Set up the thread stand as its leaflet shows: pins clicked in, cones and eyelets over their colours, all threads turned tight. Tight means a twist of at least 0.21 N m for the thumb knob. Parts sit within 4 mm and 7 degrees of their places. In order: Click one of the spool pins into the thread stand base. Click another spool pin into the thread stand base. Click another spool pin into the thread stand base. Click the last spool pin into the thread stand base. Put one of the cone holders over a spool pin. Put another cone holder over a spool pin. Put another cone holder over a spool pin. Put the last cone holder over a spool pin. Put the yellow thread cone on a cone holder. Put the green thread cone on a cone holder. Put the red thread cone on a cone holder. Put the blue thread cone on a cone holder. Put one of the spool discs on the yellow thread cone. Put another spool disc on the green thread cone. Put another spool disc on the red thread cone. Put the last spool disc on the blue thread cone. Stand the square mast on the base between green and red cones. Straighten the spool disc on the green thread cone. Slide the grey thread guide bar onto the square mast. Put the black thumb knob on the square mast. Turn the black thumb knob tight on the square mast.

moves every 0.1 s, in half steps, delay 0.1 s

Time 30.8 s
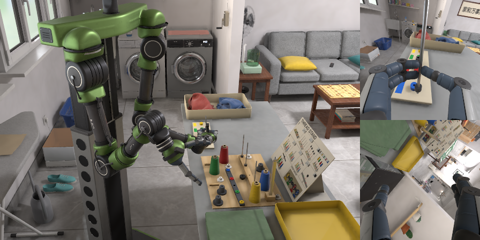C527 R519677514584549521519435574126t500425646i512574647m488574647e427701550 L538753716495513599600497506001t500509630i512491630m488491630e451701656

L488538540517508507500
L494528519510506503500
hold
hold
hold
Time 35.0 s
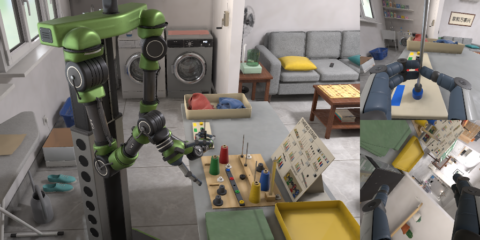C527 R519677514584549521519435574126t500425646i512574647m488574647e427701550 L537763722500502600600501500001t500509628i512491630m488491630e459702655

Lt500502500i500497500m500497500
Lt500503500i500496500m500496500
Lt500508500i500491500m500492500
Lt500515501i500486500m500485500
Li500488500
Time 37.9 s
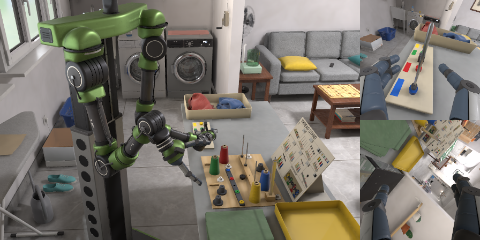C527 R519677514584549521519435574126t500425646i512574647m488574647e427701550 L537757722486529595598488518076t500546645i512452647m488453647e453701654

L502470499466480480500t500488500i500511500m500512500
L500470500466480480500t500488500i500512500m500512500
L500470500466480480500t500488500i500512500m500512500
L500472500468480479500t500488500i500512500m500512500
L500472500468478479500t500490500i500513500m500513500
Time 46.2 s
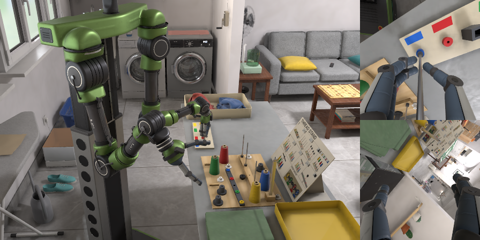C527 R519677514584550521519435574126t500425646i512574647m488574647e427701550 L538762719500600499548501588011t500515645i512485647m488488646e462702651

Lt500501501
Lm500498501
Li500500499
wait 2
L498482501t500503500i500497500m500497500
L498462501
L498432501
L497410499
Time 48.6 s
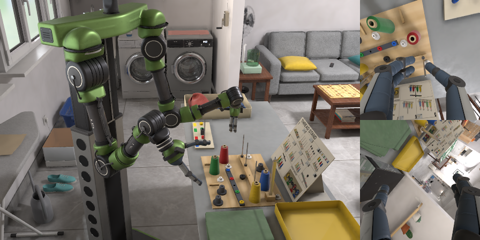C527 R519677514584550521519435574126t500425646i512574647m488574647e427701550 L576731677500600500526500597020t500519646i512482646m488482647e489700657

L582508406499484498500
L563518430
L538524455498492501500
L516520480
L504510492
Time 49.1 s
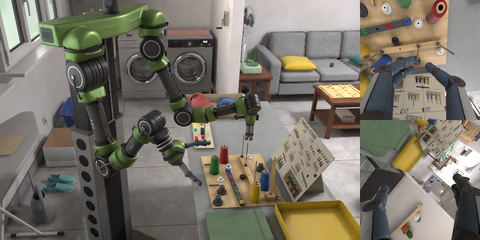C527 R519677514584550521519435574126t500425646i512574647m488574647e427701551 L592734659500600500516500599020t500519646i512482646m488482647e505695652

hold
hold
hold
hold
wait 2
L496510501
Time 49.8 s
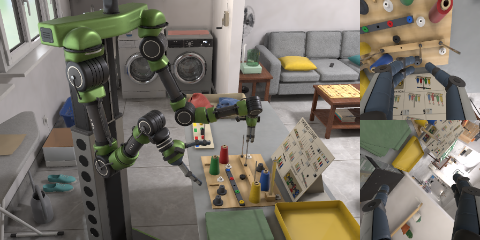C527 R519677514584550521519435574126t500425646i512574647m488574647e427701551 L593735658500600500515500599020t500519646i512482646m488482647e506695652

L496526501
L496554501
L498576501
L496596501
L498602501
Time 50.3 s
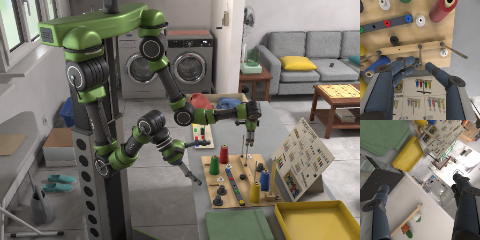C527 R519677514584550521519435574126t500425646i512574647m488574647e427701551 L592743658499600500515500599020t500519646i512482646m488482647e505695652

L496592499
L497574499
L497552499
L498534501
L498518501
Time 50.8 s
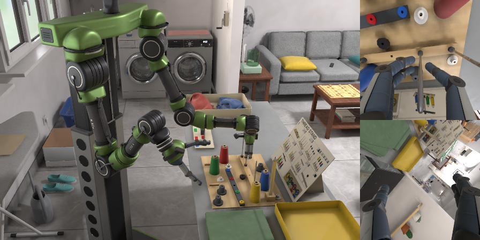C527 R519677514584550521519435574126t500425646i512574647m488574647e427701551 L592762658499600500515500599020t500519646i512482646m488482647e505695652

hold
hold
hold
Lt500494500i500505500m500505500
hold
Lt500494500i500505500m500505500
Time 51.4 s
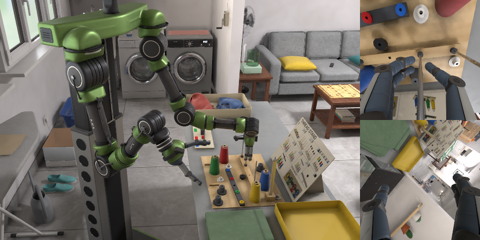C527 R519677514584549521519435574126t500425646i512574647m488574647e427701551 L592764658500600500515500599020t500519646i512482646m488482647e505695652

Lt500494500i500505500m500505500
Lt500494500i500505500m500505500
Lt500494500i500505500m500506500
Lt500495500i500505500m500506500
Lt500499499i500505500m500505500
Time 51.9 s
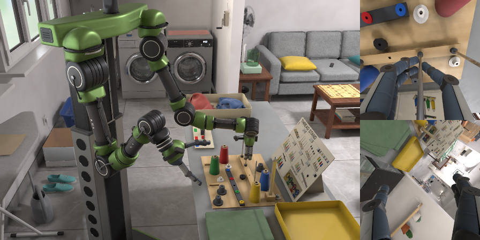C527 R519677514584550521519435574126t500425646i512574647m488574647e427701551 L592764658500600500515500599001t500509646i512490647m488491647e505695652

Lt500496498i500502499m500501499
Lt500493497i500504498m500502498
Lt500490496i500506497m500504498
Li500507497m500504498
Lt500491496m500504498
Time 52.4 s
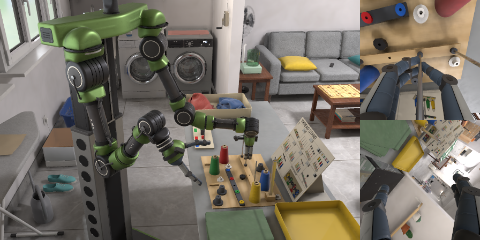C527 R519677514584550521519435574126t500425646i512574647m488574647e427701550 L592764659500600500515500599000t500507646i512492647m488496646e505695652

Li500508496
L497494499
L497480499
L498468501t500494498i500506498m500501500
L498460501t500496499i500504499m500499501
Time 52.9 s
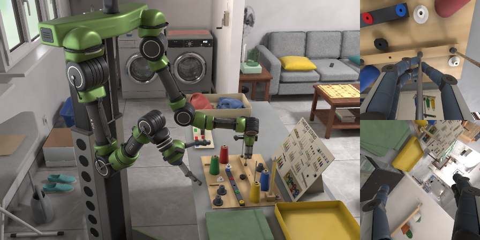C527 R519677514584550521519435574126t500425646i512574647m488574647e427701550 L592763658500600500515500599000t500506645i512492646m488497645e505695652

L496458501
L494454502i500505498
L482444515
L461430535
L439430557
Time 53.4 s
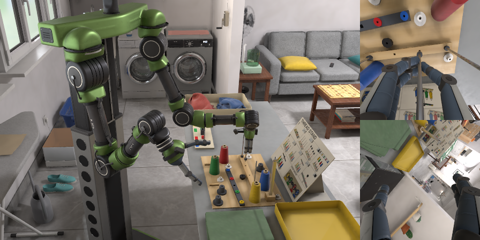C527 R519677514584550521519435574126t500425646i512574647m488574647e427701551 L591753660500600500515500599000t500506646i512491647m488496646e503696652

L421442578t500496498m500501499
L417464596t500495497i500506497m500502499
L424484611t500494497i500507497
L435498620i500508497m500503499
L444504625t500493497
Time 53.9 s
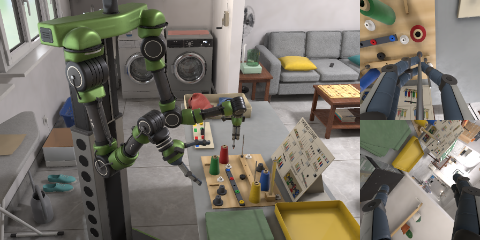C527 R519677514584549521519435574126t500425646i512574647m488574647e427701551 L576743679500600499515501599000t500506646i512491647m488496646e489700657

L447506628502500499500t500494497
L449506630t500493497i500508496
L449508630t500492496i500509496m500503498
L449508630
L451508629
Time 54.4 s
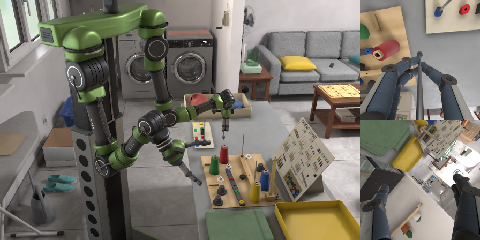C527 R519677514584549521519435574126t500425646i512574647m488574647e427701550 L565745707500600499515501599000t500506645i512492647m488497645e482701661

L452508631m500503499
L454508630
L454508630
L454508630
L454508630
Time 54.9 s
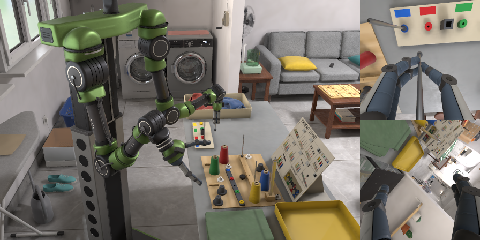C527 R519677514584550521519435574126t500425646i512574647m488574647e427701550 L555747735500600499515501599000t500506645i512492647m488497645e483701666

L452508631
L452508631
L452508631
L453508628
L454512626
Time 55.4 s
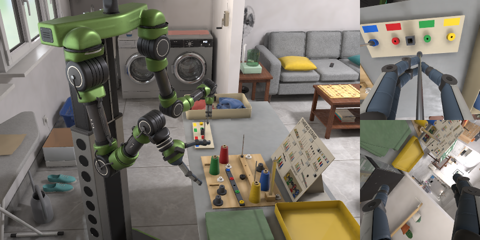C527 R519677515584550521519435574126t500425646i512574647m488574647e427701550 L545750764500600499515501599000t500506645i512492647m488497645e487698679

L456518623
L462526604
L472530573
L482526540
hold
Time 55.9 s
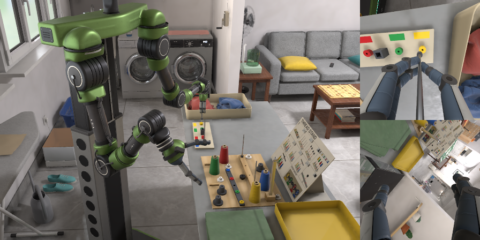C527 R519677515584550521519435574126t500425646i512574647m488574647e427701550 L538755786500600499515501599000t500506645i512492647m488497645e491691695

L495504504t500494498m500502499
Lt500497499i500507497m500500501
Li500506497m500499500
hold
hold
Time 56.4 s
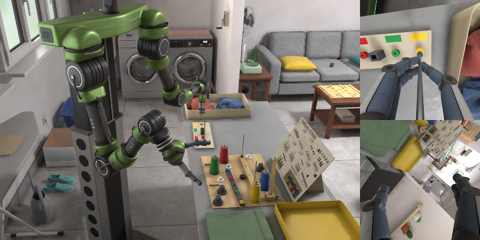C527 R519677514584550521519435574126t500425646i512574647m488574647e427701550 L537757788500600500515500599000t500506646i512492647m488496646e491690696

Li500506498
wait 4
L497496499
hold
hold
hold
L497504499
L499508498
L499512498
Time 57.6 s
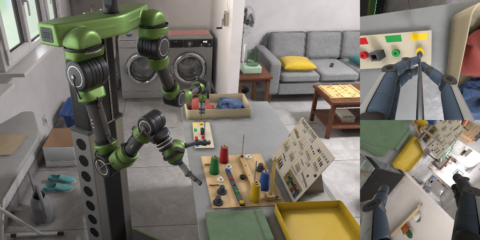C527 R519677515584550521519435574126t500425646i512574647m488574647e427701550 L537757787500600500515500599000t500506646i512491647m488496645e491691696

L500512500
L498512501
L498514501
L497520499
L497528499
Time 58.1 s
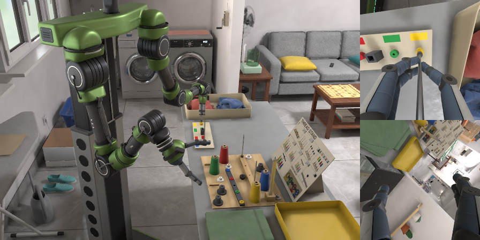C527 R519677515584550521519435574126t500425646i512574647m488574647e427701550 L538760788500600500515500599000t500506646i512491647m488496645e492690697

L497532497i500507497m500501500
L497532497t500495498m500502500
L497528497i500508497m500503499
L497522497t500492497i500507498
L497510497t500492496i500507497m500504498
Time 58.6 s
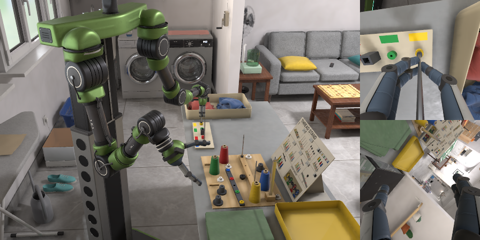C527 R519677514584549521519435574126t500425646i512574647m488574647e427700550 L538763788500600501515499599000t500506645i512491647m488496646e492689698

L497496497t500491496i500508497
L497494497
hold
hold
L495496498t500493496i500507497m500502499
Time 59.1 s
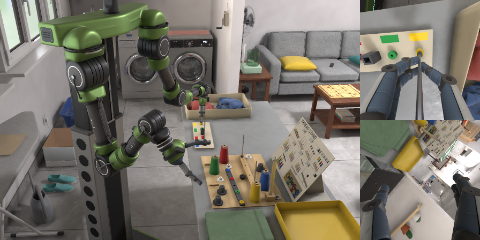C527 R519677515584550521519435574126t500425646i512574647m488574647e428701550 L538762788500600500515500599000t500505645i512491647m488497645e492690697

Lt500495498i500505498m500501500
Lt500497499i500503499m500499500
Lt500499500i500501500m500500499
Lt500500499i500499500m500499500
Lt500501500i500498500m500498500
Lt500503499i500497499m500497500
Lt500504499i500496499m500495500
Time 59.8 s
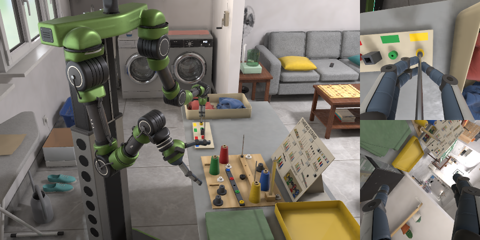C527 R519677515584550521519435574126t500425646i512574647m488574647e427701550 L538762787500600500515500599000t500508646i512489647m488495645e492690697

Lt500510500i500494500m500492501
Lt500508500i500496500m500492501
Lt500504500m500494501
Lt500501500
hold
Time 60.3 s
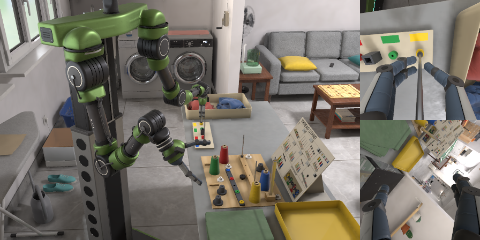C527 R519677515584550521519435574126t500425646i512574647m488574647e427701550 L538762787500600500515500599014t500517645i512484646m488486646e492690697

hold
L498482501t500502500i500498500m500497500
L498462501
L497430499t500502500
L497406499
L497390499
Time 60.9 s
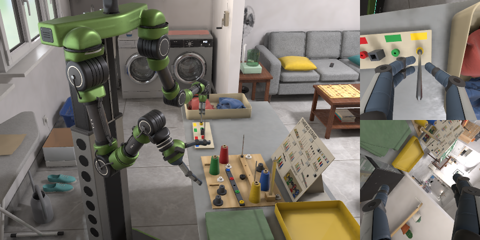C527 R519677515584550521519435574126t500425646i512574647m488574647e427701550 L538755788500600500515500599019t500519645i512483646m488483646e491690696

L500388494
L513402470
L528420440
L544448407
L554472386
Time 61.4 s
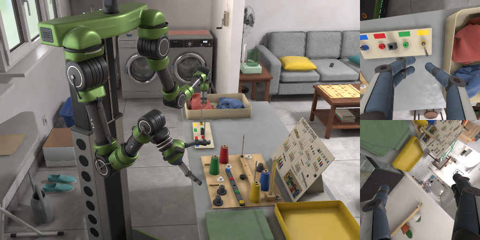C527 R519677515584550521519435574126t500425646i512574647m488574647e427701550 L541734781500600500515500599019t500519645i512482646m488483646e491692693

L557488377
L559494376
L559496376
L559496376
L559496376
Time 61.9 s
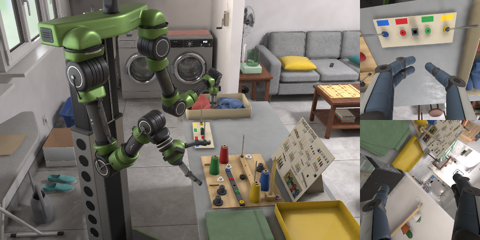C527 R519677514584550521519435574126t500425646i512574647m488574647e427701550 L554731755500600500515500599019t500519645i512482646m488483646e491696680

L559496376
L561496375
L561496375
L561496375
L559496376
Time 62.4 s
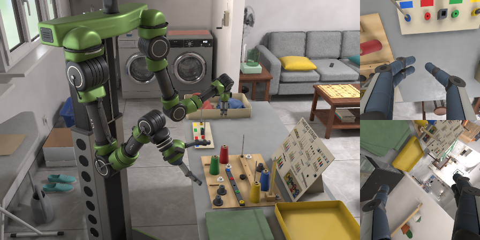C527 R519677515584550521519435574126t500425646i512574647m488574647e427701550 L567731728500600500515499599019t500519645i512482646m488483646e492698671

L559496376
L559496376
L559496376
L559496376
L558502379
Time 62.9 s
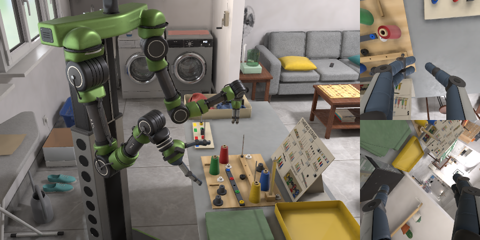C527 R519677515584550521519435574126t500425646i512574647m488574647e427701550 L579730704500600500515500599019t500519645i512482646m488483646e496698664

L554510386
L542520414
L525526445
L511520475
L501510491
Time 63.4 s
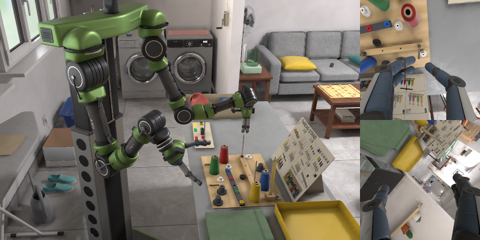C527 R519677514584550521519435574126t500425646i512574647m488574647e427701550 L590733682500600500515500599019t500519645i512482646m488483646e503696659

hold
hold
hold
hold
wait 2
L498510501
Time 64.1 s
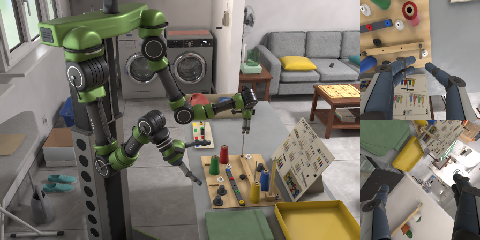C527 R519677514584550521519435574126t500425646i512574647m488574647e427701550 L591735681500600500515500599019t500519645i512482646m488483646e503696659

L499526503
L499554503
L498578501
L498596501
L498602501
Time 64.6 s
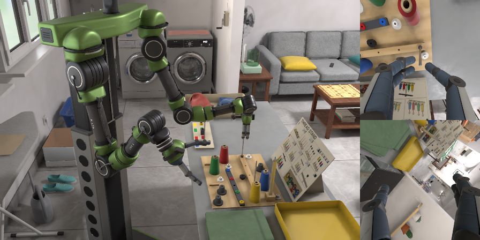C527 R519677514584550521519435574126t500425646i512574647m488574647e427701550 L591745681500600500515500599019t500519645i512482646m488483646e502696659

L498592501
L497576499
L497554499
L497536499
hold
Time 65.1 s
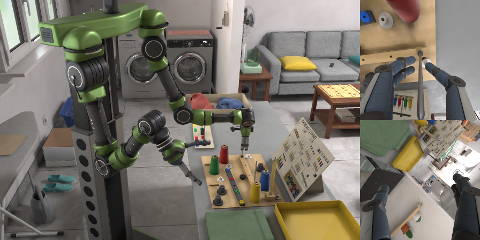C527 R519677514584550521519435574126t500425646i512574647m488574647e427701550 L591762681500600500515500599019t500519645i512482646m488483646e502696659

L498506501
hold
hold
Lt500496500i500504500m500503500
Lt500495500i500505500m500504500
Lt500495500m500504500
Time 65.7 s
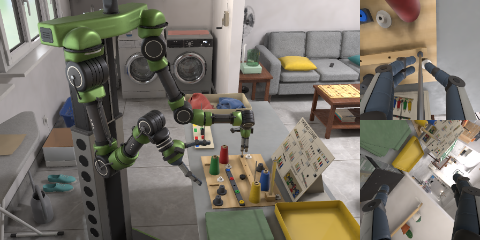C527 R519677514584550521519435574126t500425646i512574647m488574647e427701551 L591764681500600500515500599016t500517646i512484647m488484646e503696659

Lt500495500i500505500m500504500
Lt500495500i500505500m500504500
Lt500495500i500505500m500504500
Lt500495500i500505500m500504500
Lt500495500i500505500m500504500
